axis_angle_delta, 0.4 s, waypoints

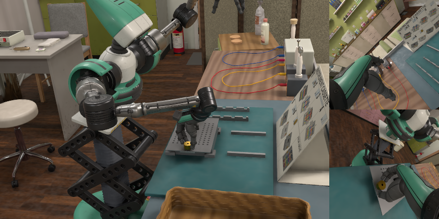R 475 -267 74, 1 2 -100, -81 59 0, 33, tips 15 23 125, 24 72 125, 6 71 126, -10 40 66, -22 39 60. L 481 280 410, 0 0 -100, -100 0 0, 96, tips 15 12 123, 21 -106 124, 4 -106 125, -13 -107 122, -28 -104 102. Base. Camera 893 -1366 765, -37 82 -43, 92 38 -8

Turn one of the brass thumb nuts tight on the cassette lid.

right position: -0.1 -0.1 0.0; rotation: -0.02 0.01 1.00 23.5; gripper: 2.4; thumb: 0.0 0.2 0.0; index: 0.0 -0.7 0.1; middle: 0.0 -1.0 0.0; ring: 0.0 0.0 0.0; little: 0.0 0.0 0.0
left position: 0.0 0.0 0.0
base: 0.0 0.0 0.0
